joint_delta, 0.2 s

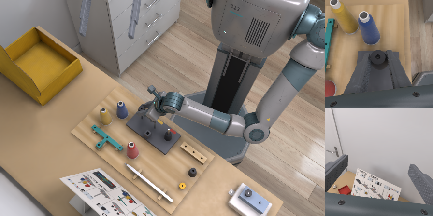R joints 66 66 -8 140 -103 84 49, 518 -309 721, 89 36 -29, 33 -93 -13, 128. L joints 36 -2 -71 94 -138 71 -13, 418 -281 111, 0 -58 -81, -100 1 0, 33. Torso joints 883. Camera 969 92 1403, -42 -20 -89, -48 88 2

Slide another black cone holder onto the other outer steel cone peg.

L475505487451487440471490
